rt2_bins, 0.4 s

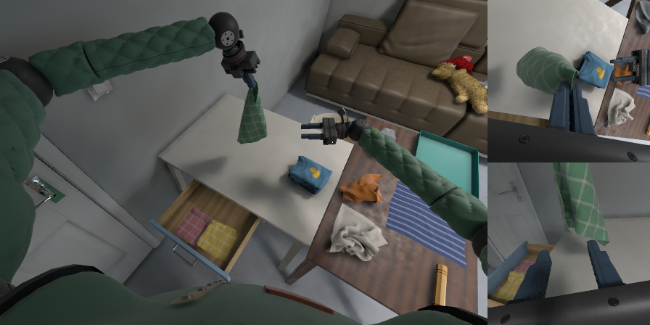R 787 -180 1050, 4 98 -17, 100 -5 -1, 45. L 813 46 1240, 22 -38 -90, -35 -89 29, 2. Base. Head 6 53. Camera 140 6 1688, 59 6 -81, 10 -100 0

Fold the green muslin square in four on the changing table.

0 128 135 125 130 128 128 150 128 128 128 128 128 128 242 128 128 128 128 128
